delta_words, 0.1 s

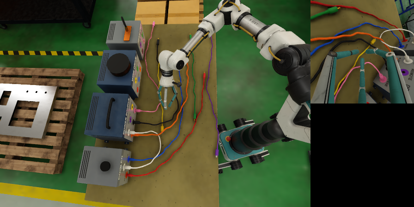R -55 1015 327, -9 78 -62, -91 -31 -27, 25, tips 0 -19 200, 17 10 199, -16 10 199. Base. Camera 1089, -11 94 32, 99 12 0

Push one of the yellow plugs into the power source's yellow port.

R right 1 down 2 away 2 tipaway 0 close 1t500501499i500500500m500499500 B500500500
